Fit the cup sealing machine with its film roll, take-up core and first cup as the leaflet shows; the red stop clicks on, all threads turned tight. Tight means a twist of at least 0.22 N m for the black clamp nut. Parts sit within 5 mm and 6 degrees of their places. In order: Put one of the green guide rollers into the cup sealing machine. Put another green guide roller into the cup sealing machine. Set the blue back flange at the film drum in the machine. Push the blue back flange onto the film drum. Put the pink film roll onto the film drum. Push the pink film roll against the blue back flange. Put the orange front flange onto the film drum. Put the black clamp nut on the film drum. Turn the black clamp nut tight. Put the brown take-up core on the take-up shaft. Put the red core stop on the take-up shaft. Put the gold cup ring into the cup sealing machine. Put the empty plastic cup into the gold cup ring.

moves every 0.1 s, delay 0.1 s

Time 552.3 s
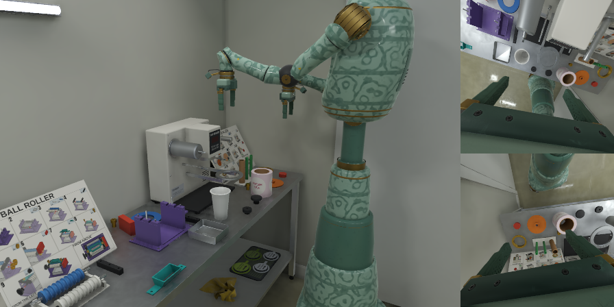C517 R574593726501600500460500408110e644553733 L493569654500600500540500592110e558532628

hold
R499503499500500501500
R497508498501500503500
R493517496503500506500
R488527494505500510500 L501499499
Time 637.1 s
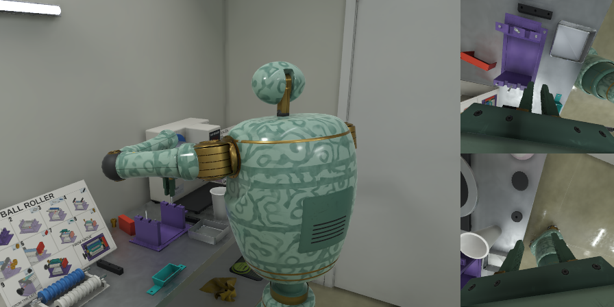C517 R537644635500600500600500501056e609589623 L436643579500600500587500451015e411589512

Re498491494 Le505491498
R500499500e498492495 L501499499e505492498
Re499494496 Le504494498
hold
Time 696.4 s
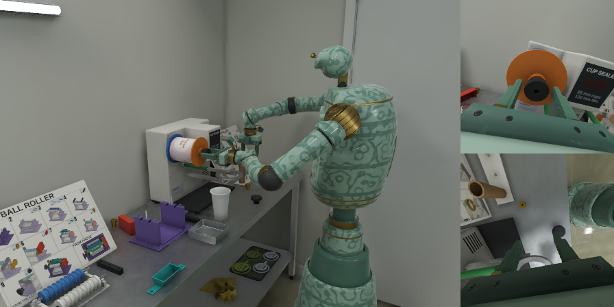C517 R522644698500600499587500451062e581580739 L468618645413500549548487587059e534616549

L501499500545500475500e520522507
L501500500544500475500
L500499501545500475500
L500499500542500477500e536530522
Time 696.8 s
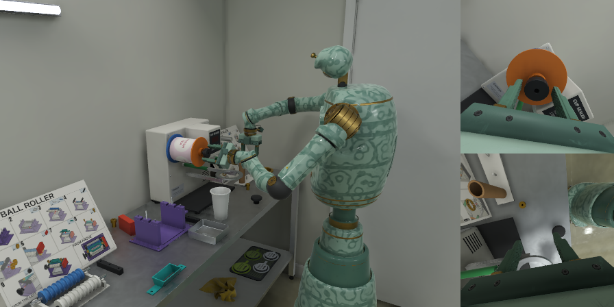C517 R522644698500600499587500451062e581580739 L468618645413500549530422555059e542625552

L501500499526500486500
L501500498509500495500
hold
L500499499500499500481
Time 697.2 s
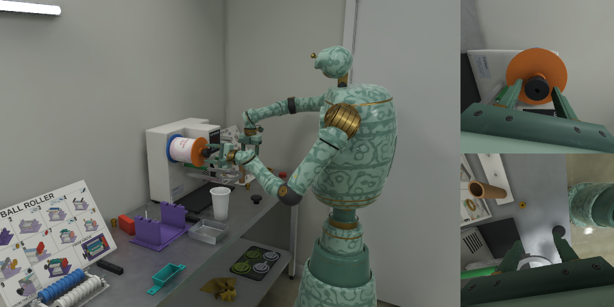C517 R522644698500600499587500451062e581580740 L468618645413500549510402518059e552633557

hold
L501499501
L501499501500501501496
hold
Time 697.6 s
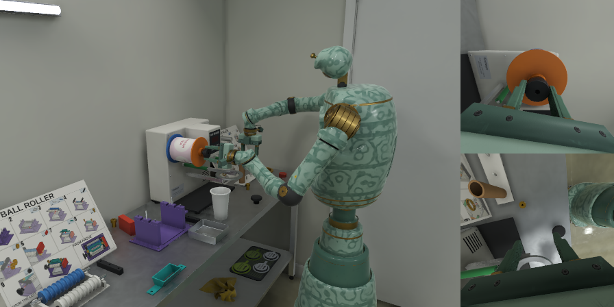C517 R522644698500600499587500451062e581580739 L467618645412500548510402518043e552633558

L501499501500500500500
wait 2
L501499500
L501499500497500502500
L501499500481500511500
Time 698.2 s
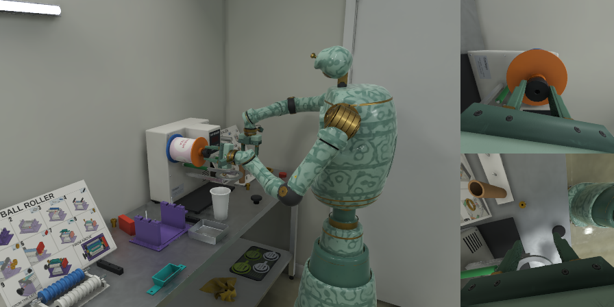C517 R522644698500600499587500451062e581580740 L467618645412500548511402518043e552633558

L501499500465500520500
L501499500457500525500e476481485
L501499501455500525500
L501499501455500525500
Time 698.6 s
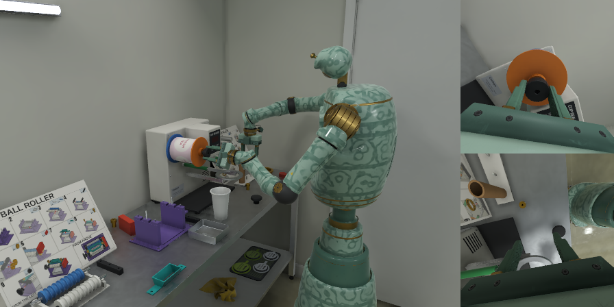C517 R522644698500600499587500451062e581580740 L467618645412499548532424556043e546628553

L501499501455500525500e477476490
L501499501455500525500
L501499501454501526500
L501499501454501525500e480475496
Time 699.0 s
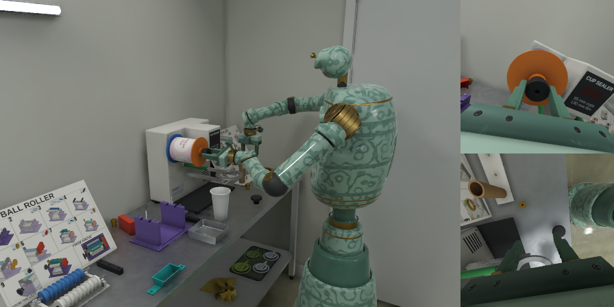C517 R522644698500600499587500451062e581580739 L467618645412500548548489587043e536619549

L501499501455500525500
L501499501456500525500e483474500
L501499501455501526500
L501499501455501526500
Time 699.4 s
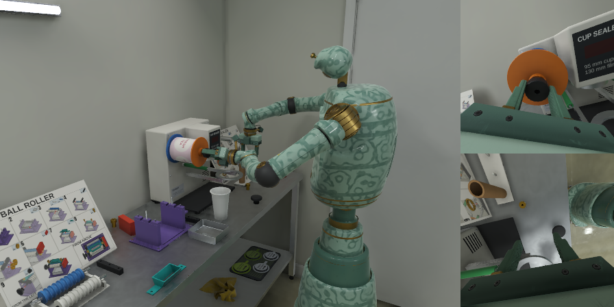C517 R522644698500600499587500451062e581580739 L467618645412500548538561570043e529609548

L501499501455501525500e486475504
L501499501455500525500
L501500501455500525500e487473508
L501500501455500525500
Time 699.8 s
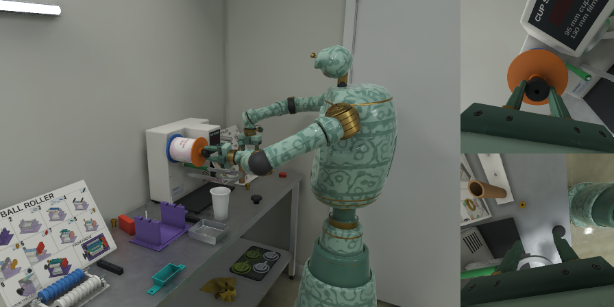C517 R522644698500600499587500451062e581580739 L467618645412500548507599514043e523599550

L501500501455501525500
L501500501455501525500e491473511
L501500500455500525500
L500500500455500525500e493473515
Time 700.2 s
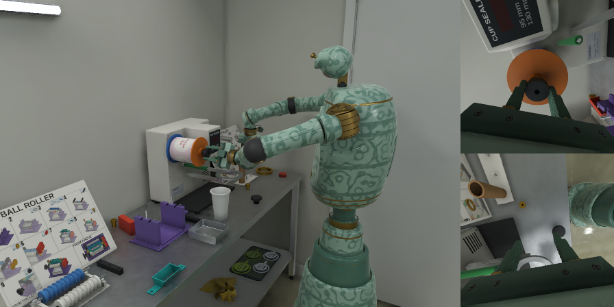C517 R522644698500600499587500451062e581580739 L467618645412500548472582450043e519588553

L500500500458500523500
L500500500473500515500
hold
hold
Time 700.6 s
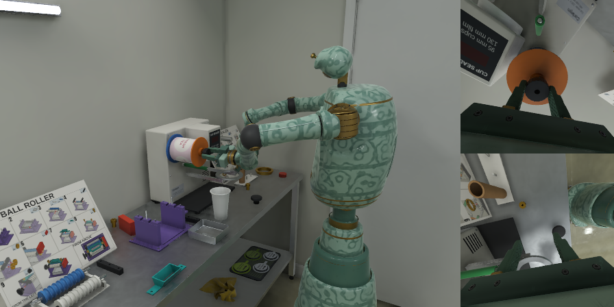C517 R522644698500600499587500451062e581580740 L467618645412499548454532417043e517579558

hold
L500500500500500499517
L500500500503500498500
L501499500519500490500
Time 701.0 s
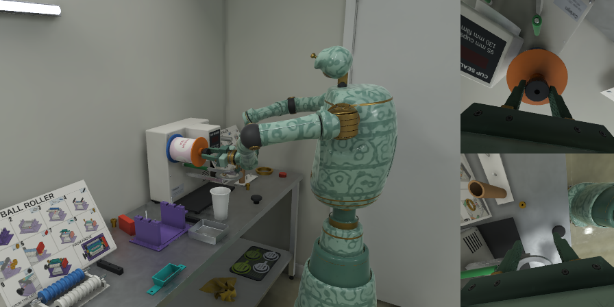C517 R522644698500600499587500451062e581580740 L467619645412500548454531417059e517579558

L501499500535500480500e504518489
L501499500543500475500
L501498500545500474500e507524488
L500500499545500475500
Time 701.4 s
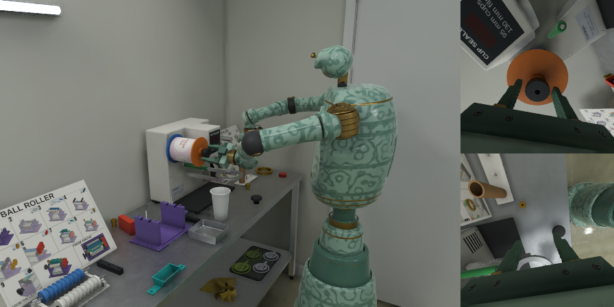C517 R522644698500600499587500451062e581579739 L467618645412500548466572439060e518585555

L500499500545500475500e508525491
L501500500545500475500
L501499500545500475500e510524493
L501499500545500475500
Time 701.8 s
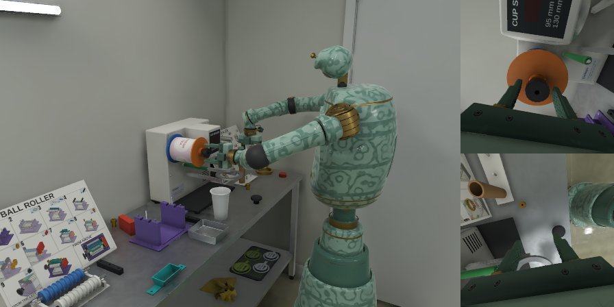C517 R522644698500600499587500451062e581580740 L467618645412500548500600499060e522597550

L501499500545500475500e512523496
L501500499544500475500
L501500499545500475500e515523498
L501500500545500475500
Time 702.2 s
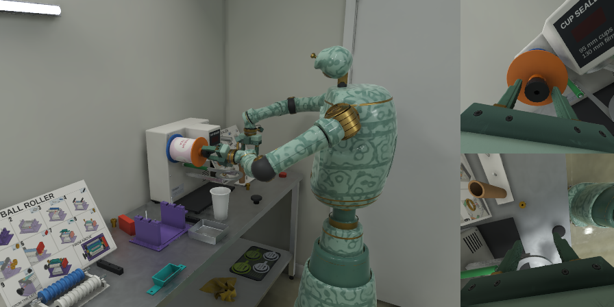C517 R522644698500600499587500451062e581580740 L467618645412501548533573560060e527607548

L500499500545500475500e516523501
L500500500545500475500
L501500500545500475500e518523504
L501500499544500475500
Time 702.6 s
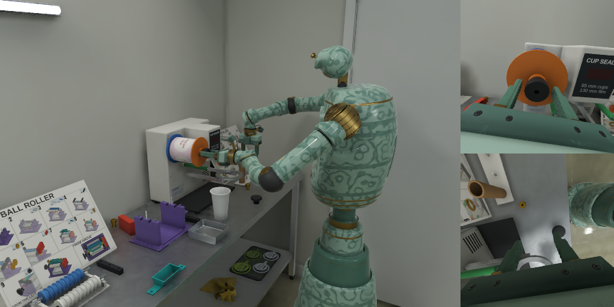C517 R522644698500600499587500451062e581580739 L467618645413500548548505587060e535617549

L501499500544500476500e521521507
L501499499545500475500
L501499500545500475500e523521512
L500500500545500475500
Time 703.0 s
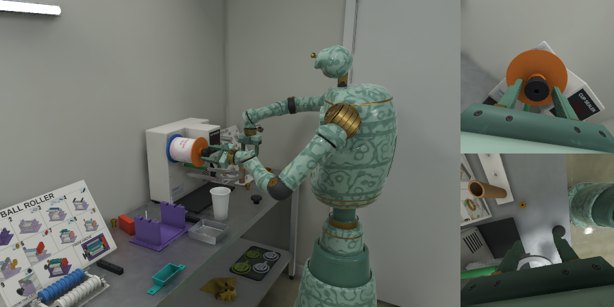C517 R522644698500600499587500451062e581580739 L467618645413500549537435567060e543626552

L500499500542499477500
L501499499526499486500
L501499499510500495500
hold
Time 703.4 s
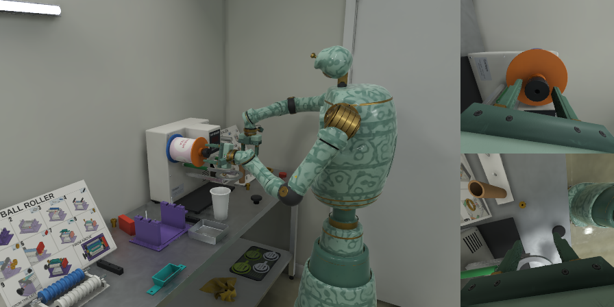C517 R522644698500600499587500451062e581580739 L467618645412500548511402519060e553634559

L500500500499500500480
hold
L501499500
hold
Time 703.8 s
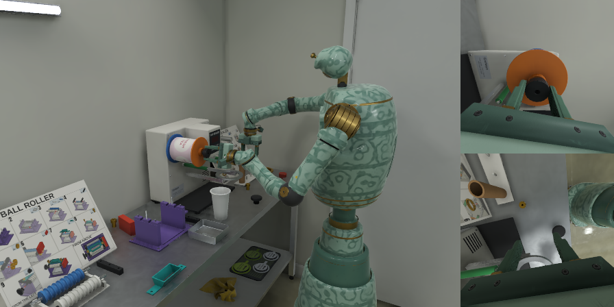C517 R522644698500600499587500451062e581580739 L467619645412500548510402519043e553634559

L501499500497500502500
L501499500482500511496
L501499500465500520500
L501499500457500525500e475481484
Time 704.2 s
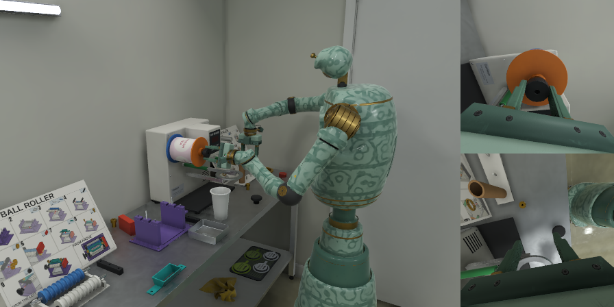C517 R522644698500600499587500451062e581580739 L467618645412500548524413543043e549631556

L501499500455500526500
L501499500455501525500e475477487
L501499501455501525500
L501499501455500525500e477476492
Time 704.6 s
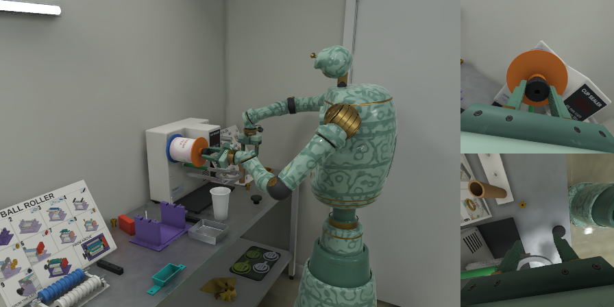C517 R522644698500600499587500451062e581580739 L467618645413500549545462581043e542624551

L501499501456500526500
L501500501456501525500e481476496
L501500501455500525500
L501500501455500525500e483475500
